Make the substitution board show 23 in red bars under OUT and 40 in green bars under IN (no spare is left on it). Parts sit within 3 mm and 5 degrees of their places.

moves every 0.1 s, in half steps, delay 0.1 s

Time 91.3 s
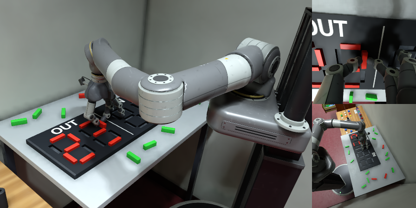C529 R460650482502600502559497581010t500484675i530598676m500517677r470597676e509575396

hold
Rt500506498m500487496
R500504500t500502499m500495498
R500502500t500499500m500501500
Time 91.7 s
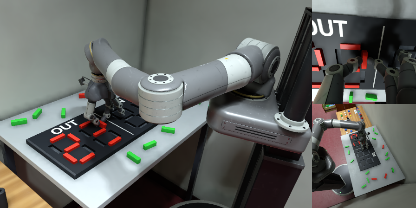C529 R460649482502600502559497581010t500484675i530598676m500518678r470597676e509575396

R500498500t500498500m500502500
R500494500t500496500m500502499
R504484507t500495500m500503499
R510474513502502499500t500488501i500513492m500510500r500513492
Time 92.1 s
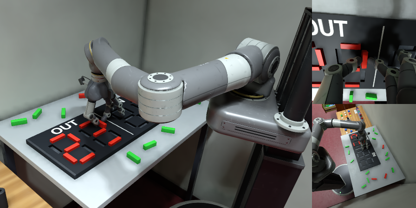C529 R460649482502600502559497581015t500482675i530598676m500520678r470597676e509574396

R515476521t500489501i500520487m500508501r500517490e494490506
R518482526503500498500t500491501i500520487r500516490
R518492526i500515489r500516489
R515500521503500498500t500497500i500510492m500501500r500512491
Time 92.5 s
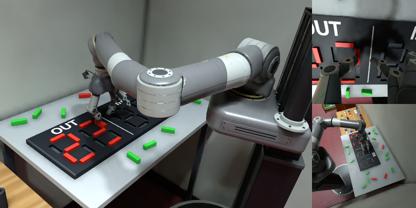C529 R463644487503600504559495580034t500471676i530616664m500528678r470613666e508571397

R509510511r500509492
R500518500i500504497
R497520495
R497520495i500501499r500502498
